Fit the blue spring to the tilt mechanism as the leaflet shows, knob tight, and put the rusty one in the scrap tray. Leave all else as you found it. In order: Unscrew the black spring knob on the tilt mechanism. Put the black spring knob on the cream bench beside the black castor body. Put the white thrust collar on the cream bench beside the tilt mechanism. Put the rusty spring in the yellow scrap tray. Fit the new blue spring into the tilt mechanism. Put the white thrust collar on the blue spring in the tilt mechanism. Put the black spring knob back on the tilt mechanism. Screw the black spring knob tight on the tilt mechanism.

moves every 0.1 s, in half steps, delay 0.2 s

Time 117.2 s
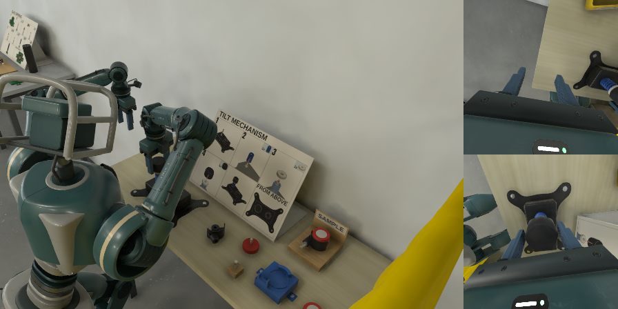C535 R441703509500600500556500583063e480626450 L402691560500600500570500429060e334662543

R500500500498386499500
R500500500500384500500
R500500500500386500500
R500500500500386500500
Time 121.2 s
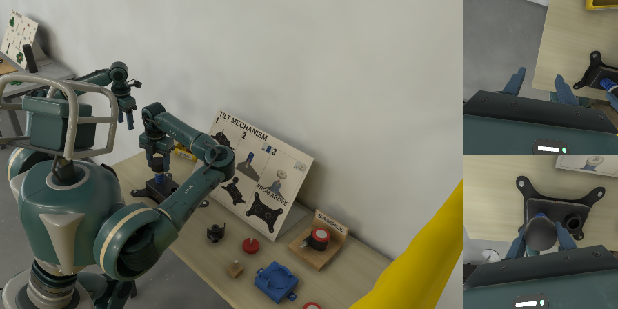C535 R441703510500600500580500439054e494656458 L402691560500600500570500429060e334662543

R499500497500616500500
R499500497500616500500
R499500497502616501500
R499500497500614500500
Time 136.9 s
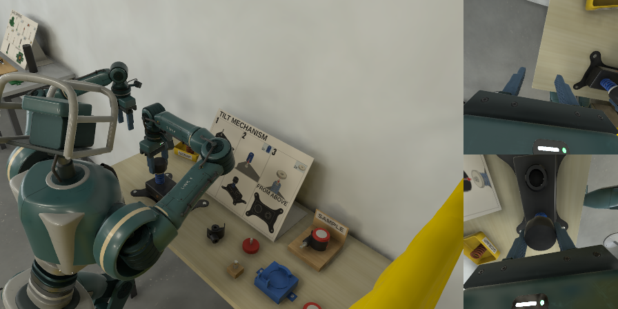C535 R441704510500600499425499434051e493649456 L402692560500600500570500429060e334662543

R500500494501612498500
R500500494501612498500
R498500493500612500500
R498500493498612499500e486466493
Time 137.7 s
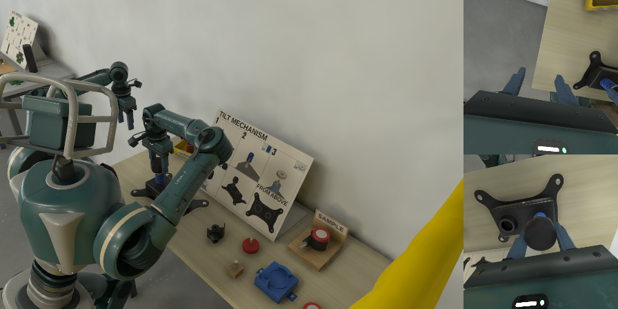C535 R441704510500600500432500573051e490639454 L402691560500600500570500429060e334662543

R496500494500608500500
R495500496499592502500
R497500497499574502500
R497498497500558500500
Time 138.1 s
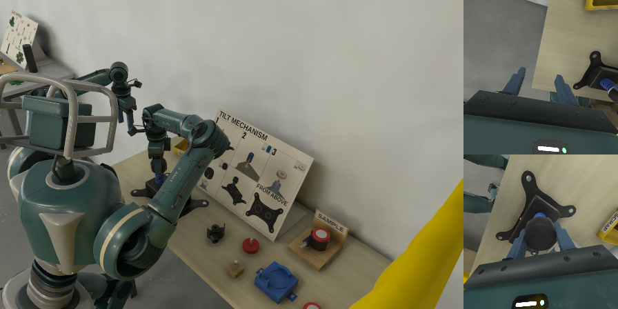C535 R441704510500600500514500599051e485632452 L402692560500600500570500429060e334662543

R497498497500544500500
R497498497500526500500
hold
hold
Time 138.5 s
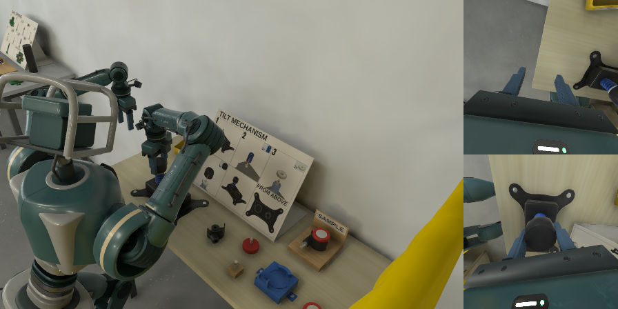C535 R441704510500600500547500588051e484630451 L402692560500600500570500429060e334662543

R499498497500516500500
R499498497500524500500
R499498497500520500500
hold
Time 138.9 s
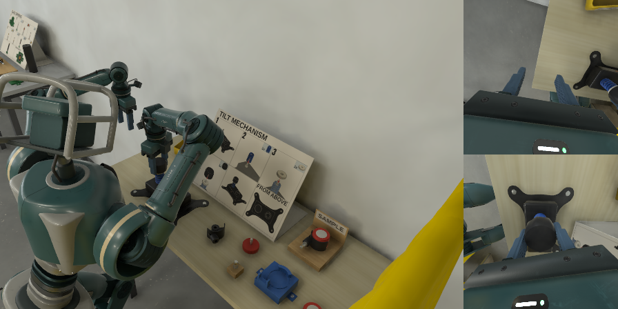C535 R441704510500600500553500585051e483629451 L402691560500600500570500429060e334662543

hold
R499498497500508500524
hold
hold
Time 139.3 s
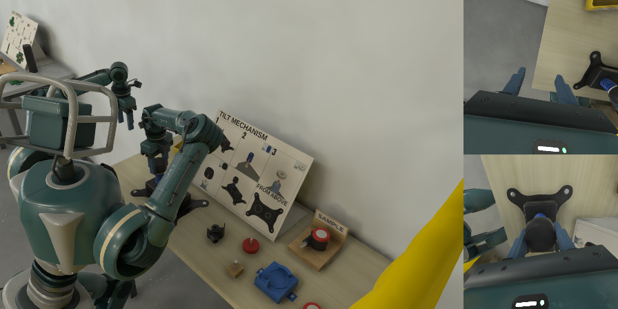C535 R441704510500600500556500583051e483629451 L402691560500600500570500429060e334662543

hold
hold
hold
R500498500
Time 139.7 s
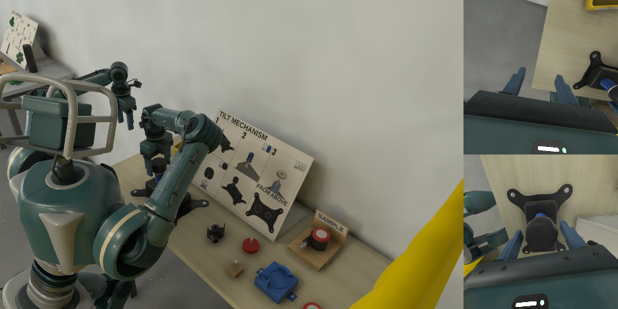C535 R441704509500600500559500581075e483628451 L402691560500600500570500429060e334662543

R500482500
R500460500
R504436495500498500504
R507426488500492500506
R519438467500480500500
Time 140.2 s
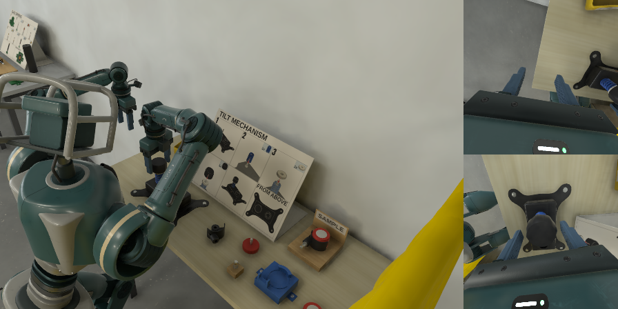C535 R441700509500600500559500581075e483627450 L402691560500600500570500429060e334662543

R531460445500470500505
R539476436500464500500
R540484432498462499506
R538488433498462499500
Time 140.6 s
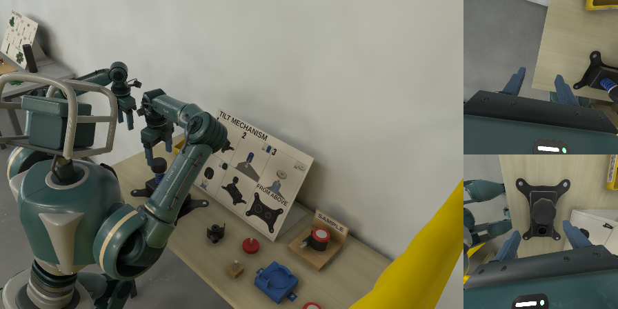C535 R444687503500600500548500588086e487622442 L402691560500600500570500429060e334662543

R538488433500462500505
R540486432500462500500
R537486435497464501503
R531490445497470501500
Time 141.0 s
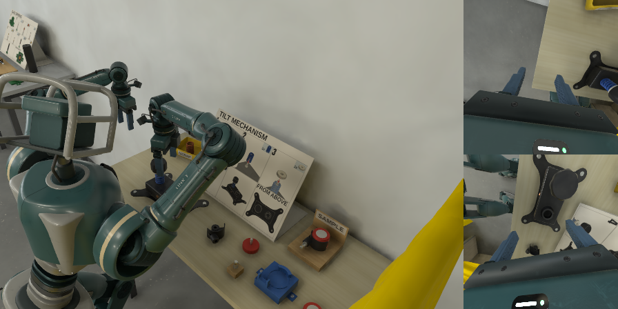C535 R454684487500600501518499598097e501623425 L402691560500600500570500429060e334662543

R522494459498478499500
R513496477498488499500
hold
hold
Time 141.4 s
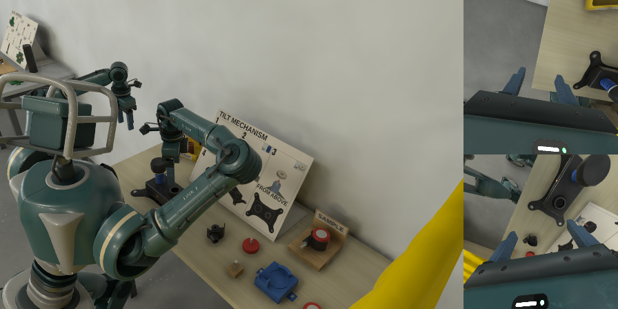C535 R460682476500600500498500600100e506625417 L402691560500600500570500429060e334662543

hold
hold
hold
hold
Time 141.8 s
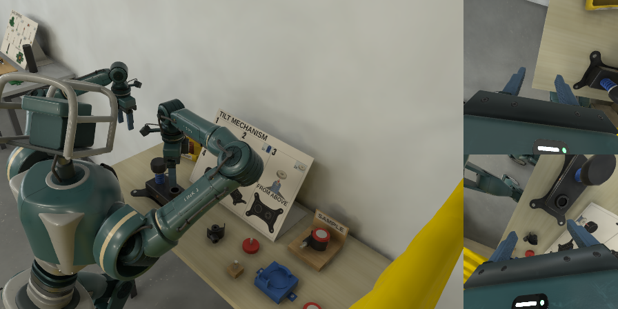C535 R460682476500600500498500600100e506625417 L402691560500600500570500429060e334662543

hold
hold
hold
hold
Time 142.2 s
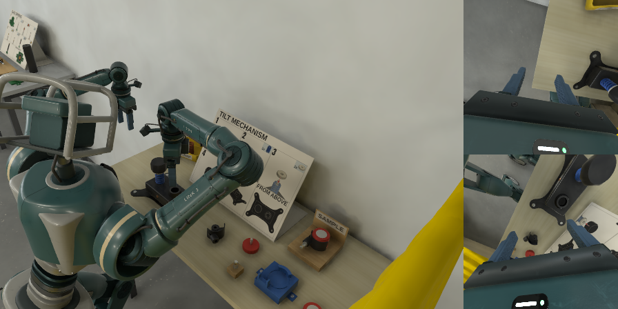C535 R460682476500600500498500600100e506625417 L402691560500600500570500429060e334662543

hold
hold
hold
hold
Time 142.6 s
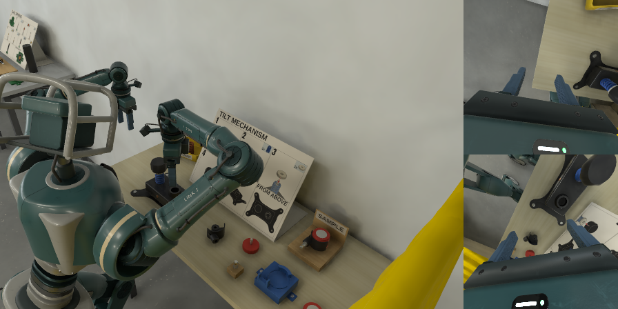C535 R460682476500600500498500600100e506625417 L402691560500600500570500429060e334662543

done
